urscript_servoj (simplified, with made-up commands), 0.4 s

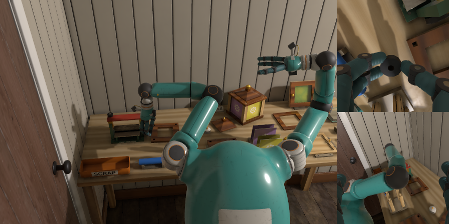R joints 117 66 12 113 118 -85 125, 311 -123 1294, 21 96 -19, 96 -25 -16, 126, tips 0 -75 146, 12 74 147, -12 74 147. L joints 155 -4 102 125 -115 -89 68, 388 356 913, 1 0 -100, 91 -42 1, 20, tips 0 18 145, 12 -17 146, -12 -20 147. Torso joints 300. Base. Camera -812 234 1878, 81 2 -58, 0 -100 -3
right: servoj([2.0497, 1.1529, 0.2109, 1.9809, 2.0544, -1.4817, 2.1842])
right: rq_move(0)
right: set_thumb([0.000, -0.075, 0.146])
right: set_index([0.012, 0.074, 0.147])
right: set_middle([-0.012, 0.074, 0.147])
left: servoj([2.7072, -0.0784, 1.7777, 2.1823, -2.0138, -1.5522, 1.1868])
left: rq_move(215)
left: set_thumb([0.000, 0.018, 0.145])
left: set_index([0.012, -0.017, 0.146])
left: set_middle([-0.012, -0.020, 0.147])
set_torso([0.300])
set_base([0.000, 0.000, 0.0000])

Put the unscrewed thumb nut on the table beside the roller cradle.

right: servoj([2.0507, 1.1539, 0.2100, 1.9805, 2.0544, -1.4812, 2.1843])
left: servoj([2.6150, -0.1449, 1.9164, 2.3903, -1.8164, -1.4315, 0.4605])
left: rq_move(246)
left: set_thumb([0.000, 0.009, 0.142])
left: set_index([0.012, -0.010, 0.144])
left: set_middle([-0.012, -0.013, 0.145])
